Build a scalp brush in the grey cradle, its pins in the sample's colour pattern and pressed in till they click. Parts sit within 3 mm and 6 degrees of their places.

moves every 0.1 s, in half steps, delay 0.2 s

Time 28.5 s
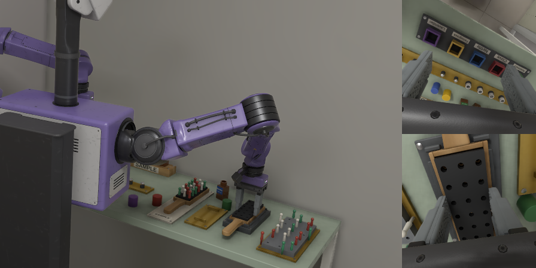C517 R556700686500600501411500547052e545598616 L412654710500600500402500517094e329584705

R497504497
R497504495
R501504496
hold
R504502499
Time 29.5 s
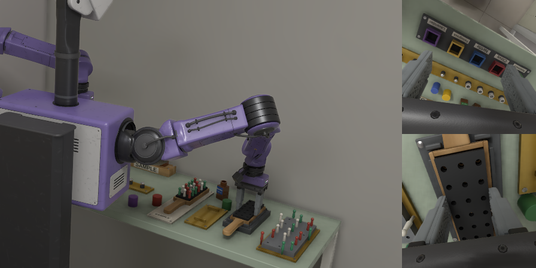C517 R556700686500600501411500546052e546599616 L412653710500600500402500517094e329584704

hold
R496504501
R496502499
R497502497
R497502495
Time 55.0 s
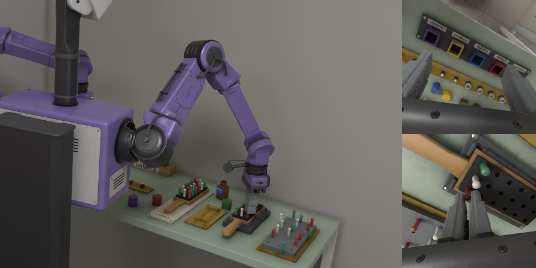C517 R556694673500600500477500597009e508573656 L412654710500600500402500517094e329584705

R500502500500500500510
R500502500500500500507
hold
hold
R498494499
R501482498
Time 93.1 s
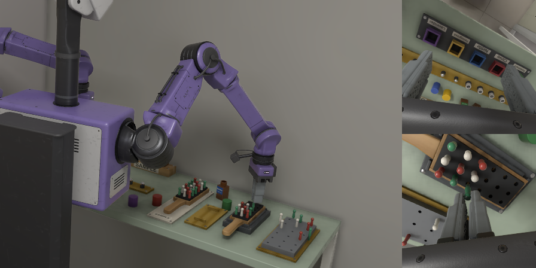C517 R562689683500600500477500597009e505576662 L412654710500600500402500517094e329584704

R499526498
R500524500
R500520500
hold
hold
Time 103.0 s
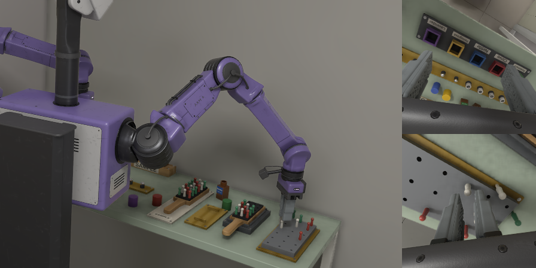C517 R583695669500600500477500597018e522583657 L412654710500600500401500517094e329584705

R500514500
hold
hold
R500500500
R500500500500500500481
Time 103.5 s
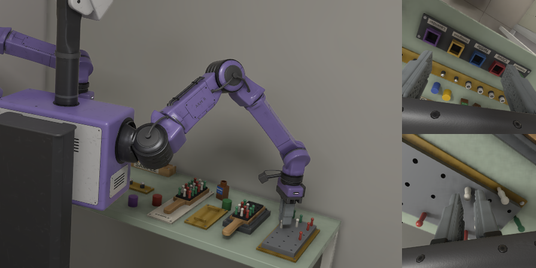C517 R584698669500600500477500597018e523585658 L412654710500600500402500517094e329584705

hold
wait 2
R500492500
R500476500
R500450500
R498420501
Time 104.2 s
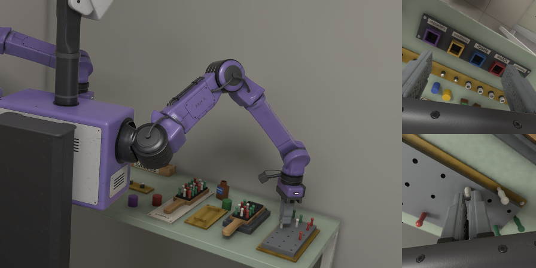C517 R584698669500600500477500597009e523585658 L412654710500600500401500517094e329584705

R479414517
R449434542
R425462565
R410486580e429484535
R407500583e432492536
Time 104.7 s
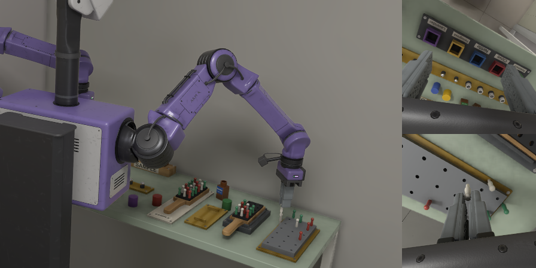C517 R581684672501600500477500597009e516577656 L412653710500600500402500517094e329584705

R413508578e441498534
R432516560e460504527
R459528537e484510521
R481530516e501512513
Re507508506
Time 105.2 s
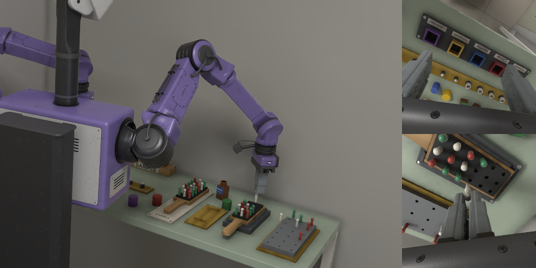C517 R562683689501600499477501597009e502575664 L412654711500600500401500517094e329584705

hold
hold
hold
hold
hold
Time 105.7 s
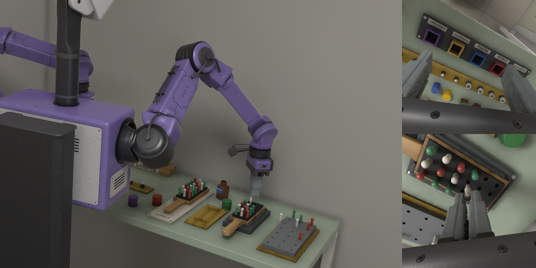C517 R560687690500600500477500597009e502577665 L412654710500600500402500517094e329584705

R502508501
R499516502
R499522502
R500524500
R500526500
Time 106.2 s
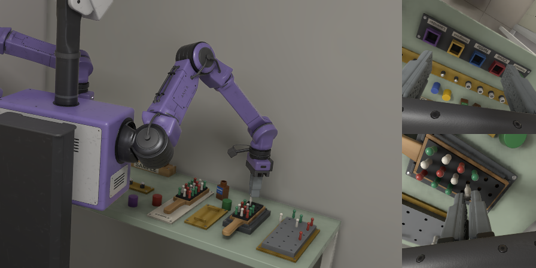C517 R560688691500600500477500597009e502577666 L412654710500600500402500517094e329584705

R501526498
R501526498
R501522498
R500518500
hold
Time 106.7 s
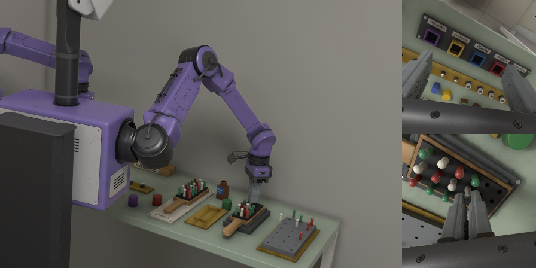C517 R560693691500600500477500597009e504580667 L412654710500600500401500517094e329584705

hold
hold
R500506500
R500502500499500502510
R500502500499500502507
hold
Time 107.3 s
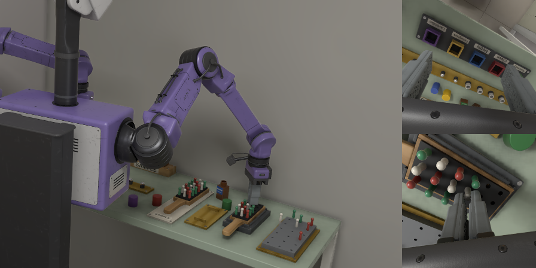C517 R560694691500600500477500597009e505580667 L412654710500600500402500517094e329584705

hold
R498494499
R501480498
R509468490
R535470464
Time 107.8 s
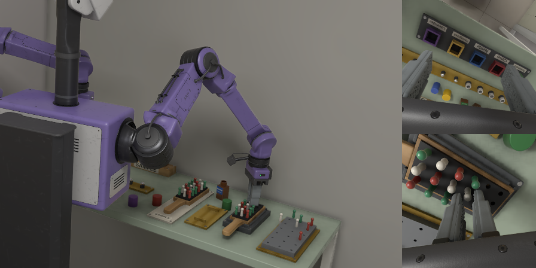C517 R560694691500600500477500597016e505580667 L412653710500600500401500517094e329584704

R561482434500500500503e534492472
R582492410e555500465
R593500401e564508461
R596506397e570514457
R593508399e570520455
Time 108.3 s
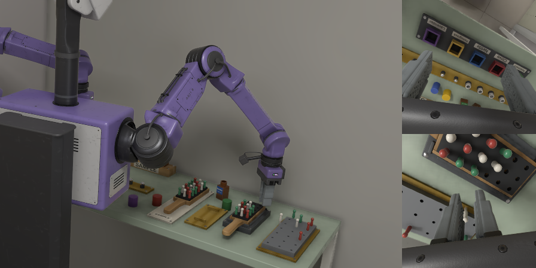C517 R570689679499600500477500597019e510578662 L412654710500600500402500517094e329584705

R591514400e571526453
R585520405e568532454
R571522422e557530464
R552518444e540524473
R529510468e522514487
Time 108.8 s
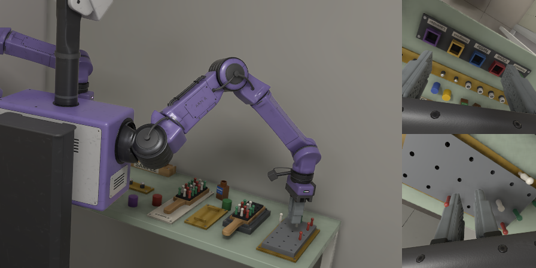C517 R590692658499600500477500597019e525583652 L412654710500600500401500517094e329584704

hold
hold
hold
hold
R500508500
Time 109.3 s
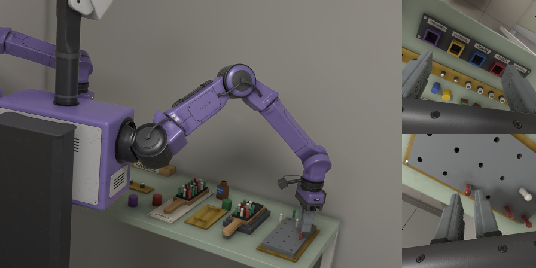C517 R595694652499600500477500597019e531586648 L412654710500600500401500517094e329584705

R500514500
R500520500
R502520501
hold
hold
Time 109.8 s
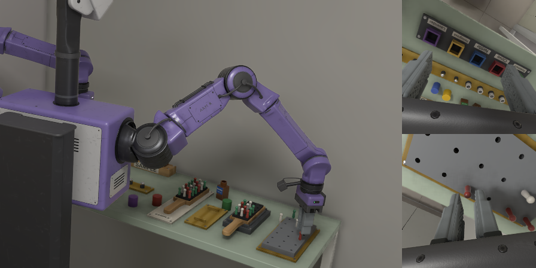C517 R595696652500600500477500597019e531587649 L412654710500600500402500517094e329584705

R500502500
R498500499500500500481
hold
hold
hold
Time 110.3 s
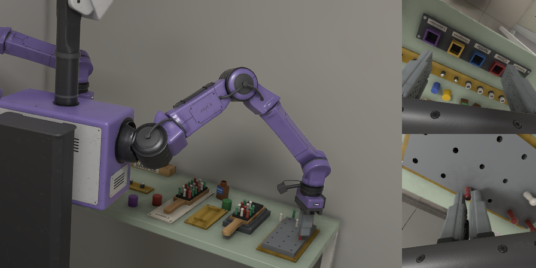C517 R595698652500600500477500597009e532588649 L412654710500600500401500517094e329584705

R500496500
R500482500
R500462500
R497430503
R489410511
R464422540
R436452570500500500500
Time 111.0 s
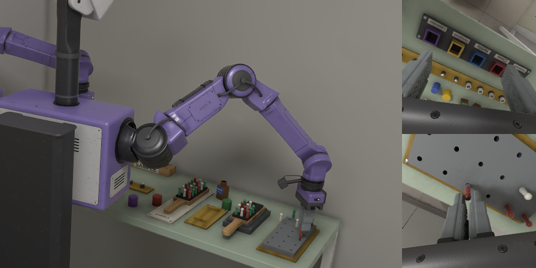C517 R595692652500600500477500597009e530585648 L412654710500600500401500517094e329584705

R419480594
R412494603
R410500604e431488550
R409502602e431494548
R414506597e436498545
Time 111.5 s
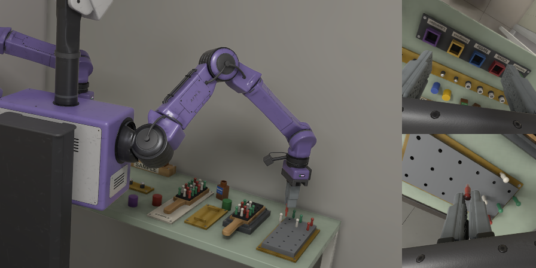C517 R583682667500600500477500597009e517576654 L412654710500600500401500517094e329584705

R423510587
R446522562
R470532533
R489528511
hold
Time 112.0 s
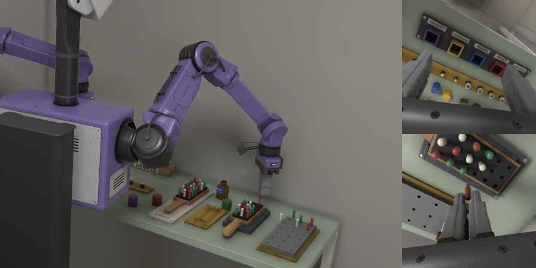C517 R565683687500600500477501597009e504576664 L412654710500600500402500517094e329584705

hold
hold
hold
R502506501
R502516501
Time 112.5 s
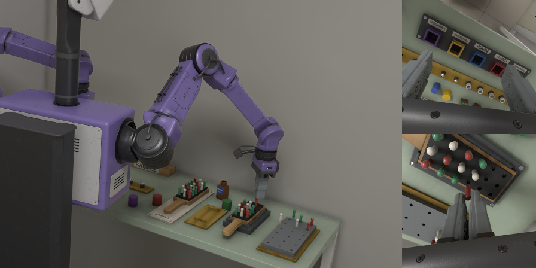C517 R564687688500600500477500597009e504577665 L412654710500600500402500517094e329584705

R502522501
R499524502
R499524502
R498526499
R501526498
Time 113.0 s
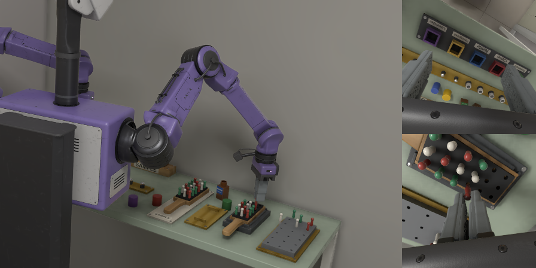C517 R564690688500600500477500597009e506579666 L412654710500600500402500517094e329584705

R501524498
hold
hold
hold
hold
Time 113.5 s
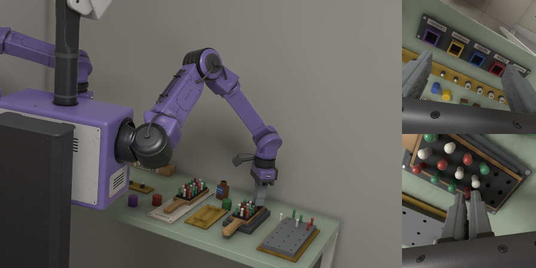C517 R564694688500600500477500597009e508581667 L412653710500600500401500517094e329584705

hold
R500506500
R500502500500500500510
R500502500500500500507
R500498500
R500484500
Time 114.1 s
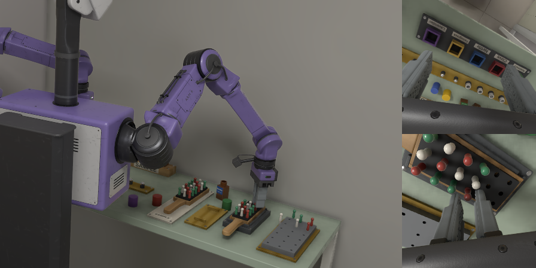C517 R564695688500600500477500597017e508581667 L412654710500600500402500517094e329584705

R504472499
R535470501
R569476504
R600492504500500500503
R614504506
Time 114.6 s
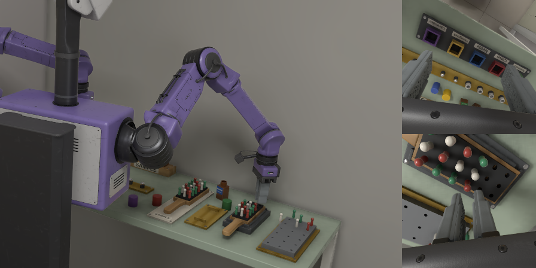C517 R567690688500600500477500597016e508580666 L412653710500600500401500517094e329584705

R615516504
R607520504e571574498
R584520502
R560518501
R531512502
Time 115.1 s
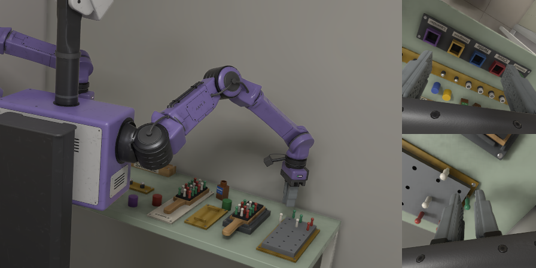C517 R591692689499600500477500597019e523591664 L412654710500600500402500517094e329584705

hold
R502500501
hold
hold
R500508500
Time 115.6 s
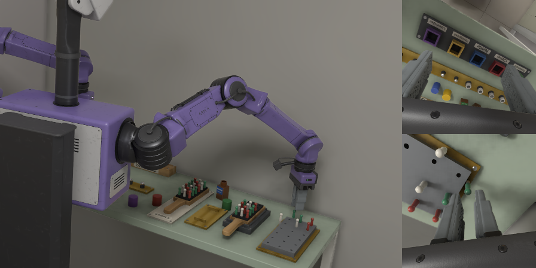C517 R596694690500600500477500597019e528598664 L412654710500600500401500517094e329584704

R500514500
R500520500
R500520500
R498514499
hold
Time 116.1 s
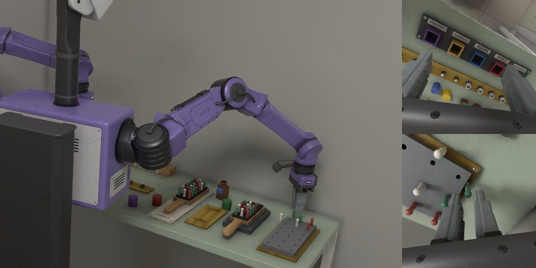C517 R596697690500600500477500597019e528599664 L412654710500600500402500517094e329584705

hold
hold
R500500500500500500481
hold
hold
hold
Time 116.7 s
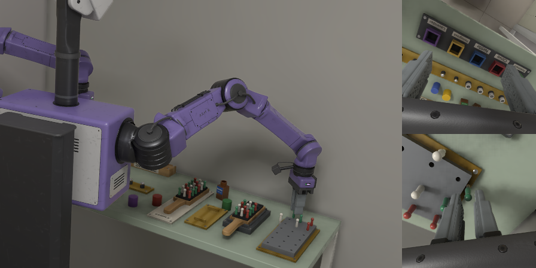C517 R596698690500600500477500597009e528600664 L412654710500600500402500517094e329584704

R500498500
R500486500
R500468500
R498440499
R492418500
R465422507
R432442515
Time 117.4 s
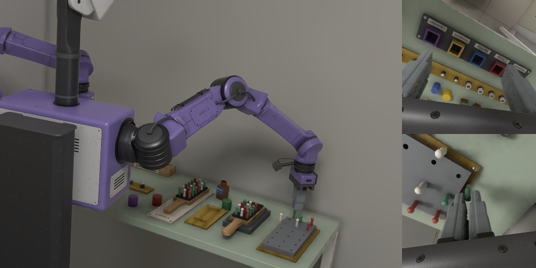C517 R596693690500600500477500597008e527597664 L412654710500600500401500517094e329584704

R404468520e423442517
R389486522
R380496524
R380502524
R389508522
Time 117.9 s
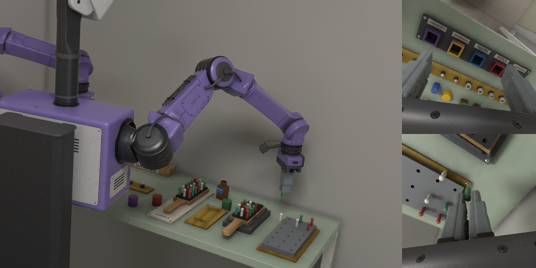C517 R582682693501600500477500597008e515584665 L412654710500600500401500517094e329584704

R404514518
R437524512
R467530506
R489524501
hold
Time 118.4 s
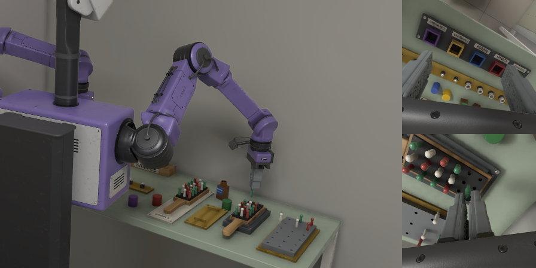C517 R560684697501600500477500597008e500578667 L412654710500600500401500517094e329584704

R500504500
hold
hold
R498506501
R496514501
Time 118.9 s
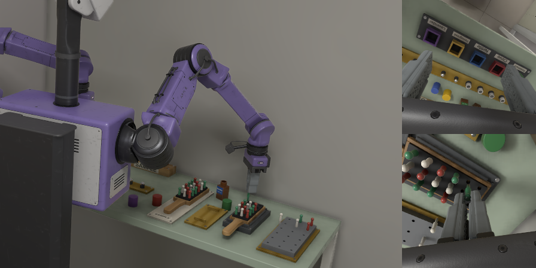C517 R558687698500600500477500597008e500579668 L412654710500600500402500517094e329584704

R496522501
R498524499
R501526498
R502526499
R502534499498500499500
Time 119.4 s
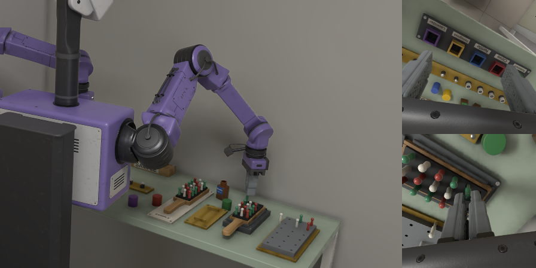C517 R558690698500600500477500597008e501580669 L412654710500600500402500517094e329584704

R502540499
R504542499
hold
hold
hold
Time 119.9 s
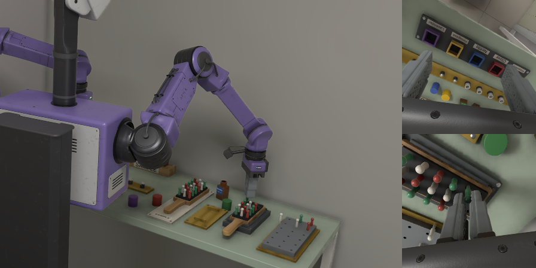C517 R558691698501600500477500597010e502581670 L411654710501600500402500517094e329584704

hold
R500516500
R500504500e491498504
R500490500e487492501
R500478500e486488496
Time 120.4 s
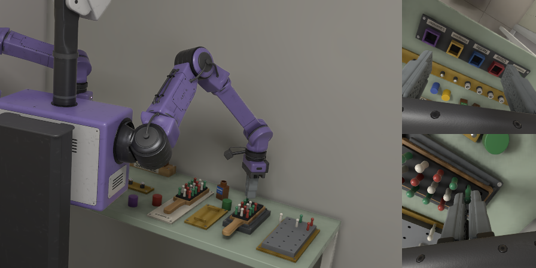C517 R558692698501600500477500597008e502581670 L411654710500600500402500517094e329585704

R498476499
hold
R499494498
hold
hold
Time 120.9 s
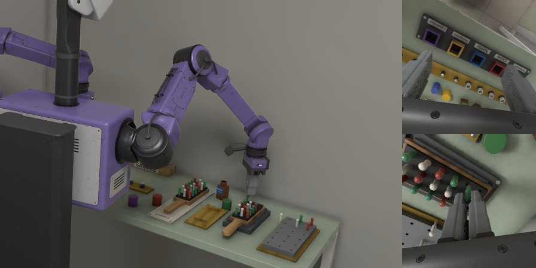C517 R558689698500600500477500597008e500580669 L412653710500600500401500517094e329584704

hold
R502506501
R502514499
R504522499
R504524501
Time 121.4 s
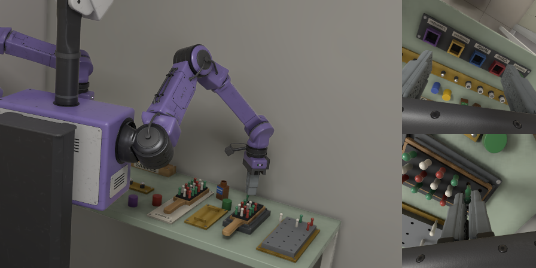C517 R558689698500600500477501597008e500580669 L412653710500600500401500517094e329584704

R502526501
R498528499
R498526499
R498524499
R498520499
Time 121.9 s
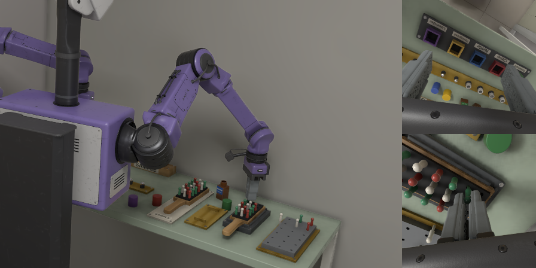C517 R559694698500600499477501597008e503582671 L412654710500600500402500517094e329584704

hold
hold
R498506499
R498502501499500502510
R498502501499500502507
hold
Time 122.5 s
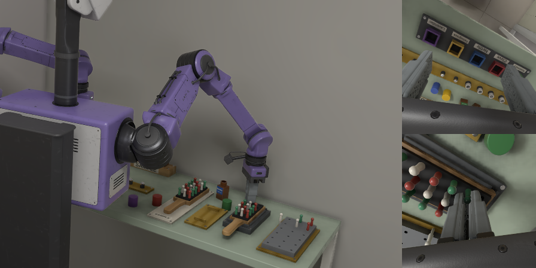C517 R559696697501600500477500597008e503583671 L412654710500600500402500517094e329584705

hold
hold
hold
R500498500
R501484498
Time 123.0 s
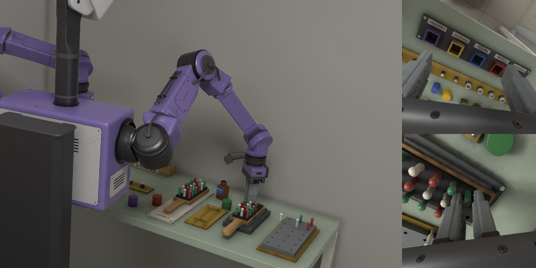C517 R558696698500600499477501597015e503583671 L412654710500600500401500517094e329584704

R505470495
R525464484
R552466468
R579478451
R597492441500500500503e560512477
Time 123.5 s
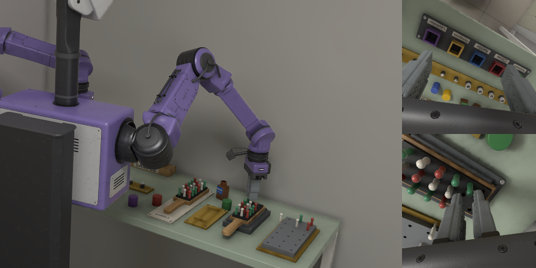C517 R561691696500600500477500597015e503582670 L412654710500600500401500517094e329584704

R604500435e566522476
R606504435
R606506435
R604510435
R602516436
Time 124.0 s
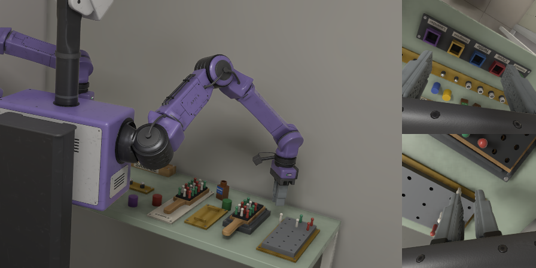C517 R582690683500600500477500597018e516584664 L412654710500600500402500517094e329584704

R595520438
R575520452
R554514467
R527508482
R512502493
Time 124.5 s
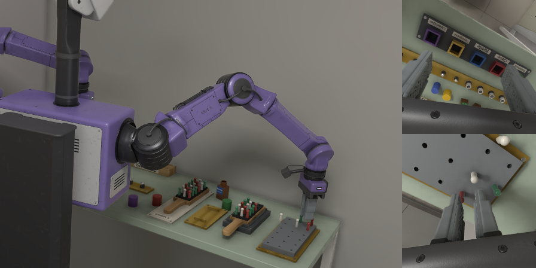C517 R602694671499600500477500597018e531593656 L412653710500600500402500517094e329584704

hold
hold
hold
R500508500
R500514500
R500520500
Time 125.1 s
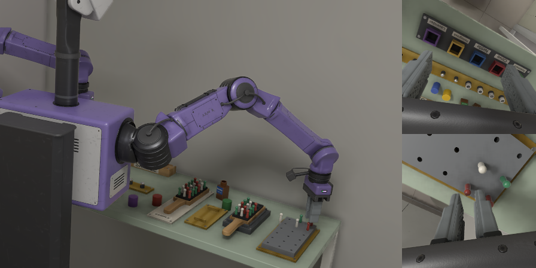C517 R604694669500600500477500597018e534596655 L412654710500600500401500517094e329584704

R502518501
R502514501
hold
hold
hold
